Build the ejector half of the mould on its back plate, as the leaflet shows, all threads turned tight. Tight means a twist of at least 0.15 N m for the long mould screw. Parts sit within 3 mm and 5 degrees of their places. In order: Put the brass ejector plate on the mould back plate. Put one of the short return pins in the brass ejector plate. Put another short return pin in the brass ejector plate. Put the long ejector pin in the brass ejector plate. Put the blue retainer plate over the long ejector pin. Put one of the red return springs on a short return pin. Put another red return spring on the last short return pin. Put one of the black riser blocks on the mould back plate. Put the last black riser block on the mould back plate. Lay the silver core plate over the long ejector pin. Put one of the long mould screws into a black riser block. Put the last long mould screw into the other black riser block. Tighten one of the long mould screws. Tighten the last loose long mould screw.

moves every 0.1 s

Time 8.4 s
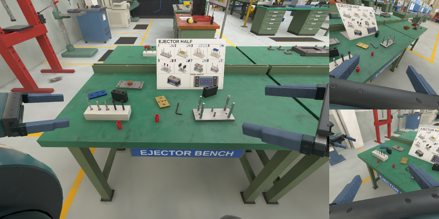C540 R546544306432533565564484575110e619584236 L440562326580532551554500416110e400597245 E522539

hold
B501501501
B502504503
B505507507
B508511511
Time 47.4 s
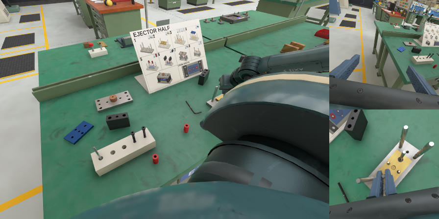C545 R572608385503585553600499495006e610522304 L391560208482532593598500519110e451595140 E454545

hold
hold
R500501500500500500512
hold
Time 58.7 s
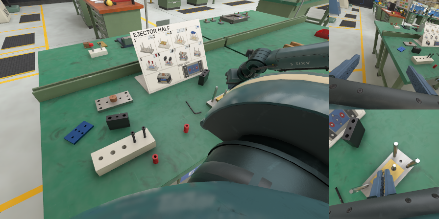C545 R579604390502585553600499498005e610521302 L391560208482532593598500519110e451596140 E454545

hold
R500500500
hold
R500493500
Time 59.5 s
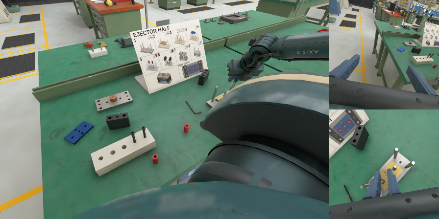C545 R577591389502586552600499497016e610518299 L391560208482532593598500519110e451596140 E454545

R461486488496503501540e497504511
R451501486495504501540e494509523
R448507486495504501540
R448509485495504501540
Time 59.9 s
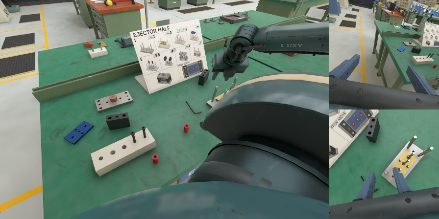C545 R558589384504589546600500492045e608521307 L391560208482532593598500519110e451595140 E454545

R449509484495504502500
R449508485495504502500
R449508485495504501500
R448508485495504501500
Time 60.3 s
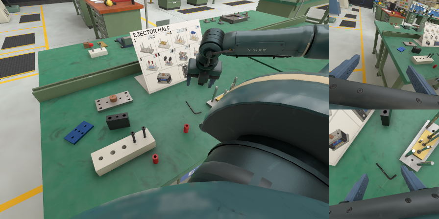C545 R535592377504592539599501486076e600530322 L391560208482532593598500519110e451596140 E454545

R448508485495503501500
R448508485495503501500
R448507485495504502500
R449507485495504502500
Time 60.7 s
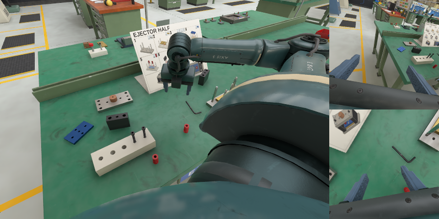C545 R513595370505595532598502480076e585544338 L391560208482532593598500519110e451596140 E454545

R449507485496504502500e453526524
R448508485496504501500e450522521
R448508485495504501500
R448508484495504501500
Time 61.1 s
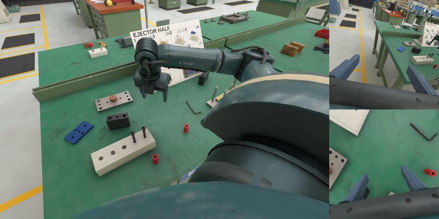C545 R490599363505597525596502473076e563555347 L391560208482532593598500519110e451596140 E454545

R448507485495504502500
R448507485495504502500
R448508485495504502500
R448508485496503502500
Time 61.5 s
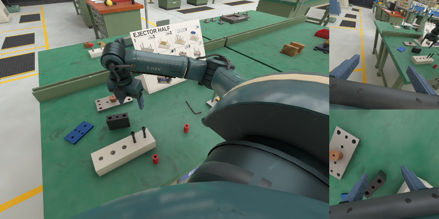C545 R468602357504599517594502467076e540562349 L391560208482532593598500519110e451596140 E454545

R448507485496503502500
R448507485495504502500
R448507485495504502500
R448506485496504502500
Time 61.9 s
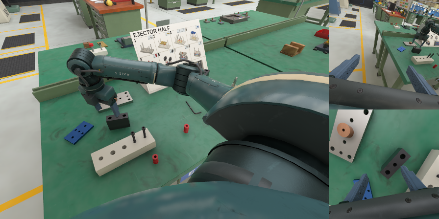C545 R445605350503600509592501462076e519564345 L391560208482532593598500519110e451596140 E454545

R448507485496504502500
R448508485496504502500
R449511486495504502500
R459517489496503502500
